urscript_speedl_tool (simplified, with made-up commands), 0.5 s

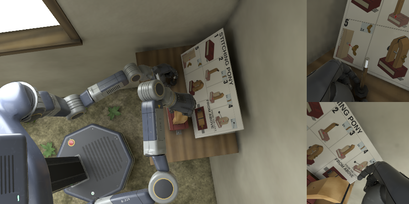R 110 1088 165, 5 96 -29, 99 0 14, 46, tips 15 5 125, 16 88 126, 6 44 74, -10 40 66, -22 39 59. L 90 1335 341, 51 76 -40, -61 0 -79, 23, tips 15 -20 124, 15 -73 125, 6 -43 75, -10 -40 66, -22 -39 60. Base. Camera 2169, 0 98 18, 100 0 0

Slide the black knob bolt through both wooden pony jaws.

right: speedl(in_tool([0.000, 0.000, 0.000, 0.00, 0.00, 0.00]), a=5)
right: rq_move(134)
right: set_thumb([0.000, 0.000, 0.000])
right: set_index([0.000, 0.000, 0.000])
right: set_middle([0.000, 0.000, 0.000])
right: set_ring([0.000, 0.000, 0.000])
right: set_little([0.000, 0.000, 0.000])
left: speedl(in_tool([-0.001, 0.001, 0.002, 0.00, 0.00, 0.00]), a=5)
left: rq_move(247)
left: set_thumb([0.002, -0.015, -0.001])
left: set_index([0.003, 0.016, -0.001])
left: set_middle([0.000, 0.000, -0.002])
left: set_ring([0.000, 0.000, -0.002])
left: set_little([0.001, 0.000, -0.002])
set_base([0.000, 0.000, 0.000])
